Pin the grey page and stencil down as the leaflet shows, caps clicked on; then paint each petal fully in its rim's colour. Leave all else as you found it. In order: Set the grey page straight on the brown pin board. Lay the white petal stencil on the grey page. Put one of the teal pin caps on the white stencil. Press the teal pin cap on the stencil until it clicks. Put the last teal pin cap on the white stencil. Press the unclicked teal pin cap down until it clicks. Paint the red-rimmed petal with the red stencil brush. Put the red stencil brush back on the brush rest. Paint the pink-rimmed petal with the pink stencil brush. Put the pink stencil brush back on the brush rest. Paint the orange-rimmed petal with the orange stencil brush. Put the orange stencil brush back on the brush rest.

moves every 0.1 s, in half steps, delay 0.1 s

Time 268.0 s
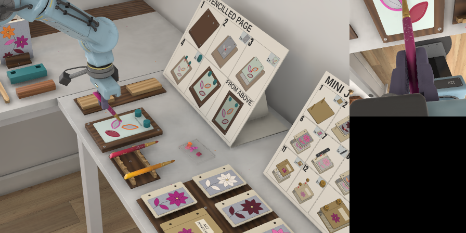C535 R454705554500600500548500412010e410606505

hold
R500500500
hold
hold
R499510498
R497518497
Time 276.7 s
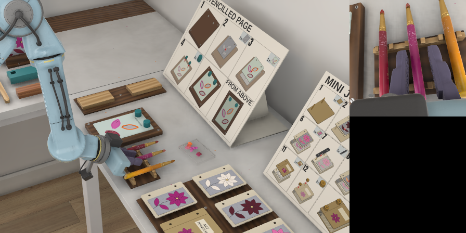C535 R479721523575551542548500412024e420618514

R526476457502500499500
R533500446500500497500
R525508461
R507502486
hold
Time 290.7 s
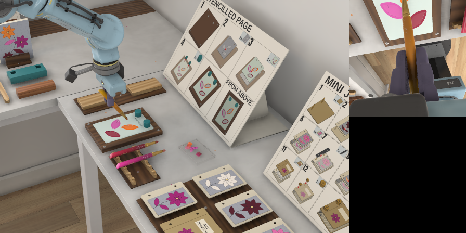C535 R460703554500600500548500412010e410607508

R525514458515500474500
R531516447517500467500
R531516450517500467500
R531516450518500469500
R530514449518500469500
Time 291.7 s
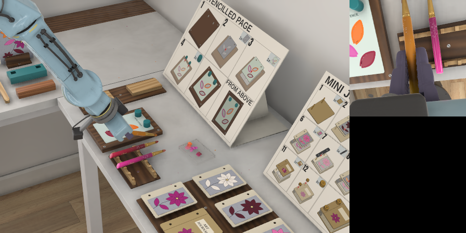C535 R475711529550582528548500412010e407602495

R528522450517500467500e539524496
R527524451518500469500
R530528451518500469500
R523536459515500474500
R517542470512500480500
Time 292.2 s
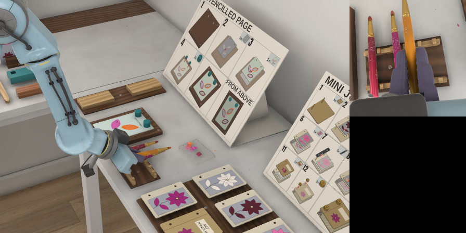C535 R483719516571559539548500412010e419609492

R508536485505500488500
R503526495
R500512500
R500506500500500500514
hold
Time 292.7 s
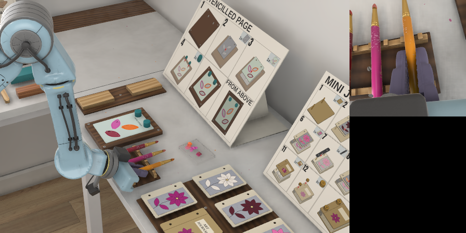C535 R484726513575552541548500412010e430619490

hold
hold
hold
hold
R500480503
R497458503500500500519
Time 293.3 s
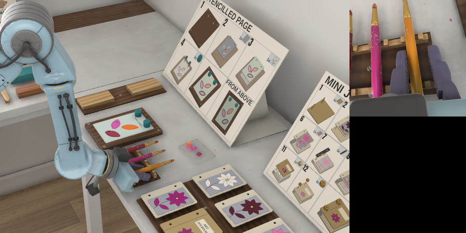C535 R484726513575553541548500412024e431619490

R490440498
R484430490500500500540
R476420487500500500536
R474424485
R482452491
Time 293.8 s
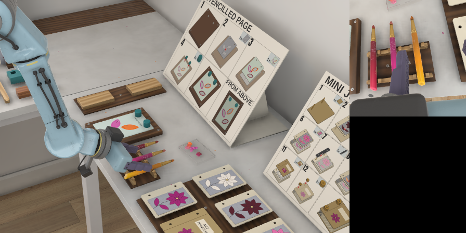C535 R480707511575552541548500412070e415606487

R495484497
hold
hold
hold
hold
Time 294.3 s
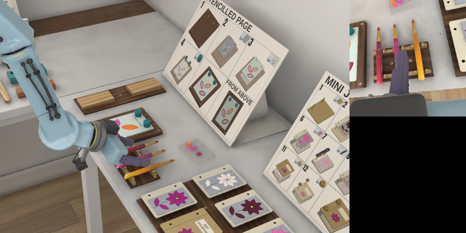C535 R478703510575552541548500412072e408602485

hold
hold
hold
hold
hold
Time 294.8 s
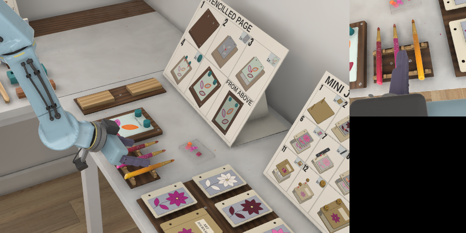C535 R479703510575552541548500412072e408602485

done
